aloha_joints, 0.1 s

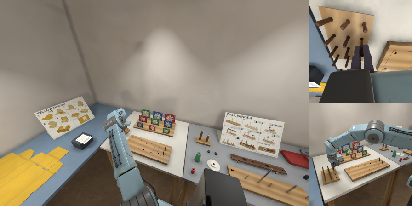R joints 39 74 -25 49 7 66 -2, 533 -531 76, 2 -9 -100, -96 -27 0, 6. Torso joints 584. Base. Camera -29 99 817, 30 -82 -50, -94 -34 0
[0.675, 1.297, -0.436, 0.848, 0.130, 1.160, -0.042, 0.09, 0.584, 0.000, 0.000, 0.000]

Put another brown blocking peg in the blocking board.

[0.670, 1.204, -0.438, 0.944, 0.118, 1.163, -0.071, 0.00, 0.584, 0.000, 0.000, 0.000]
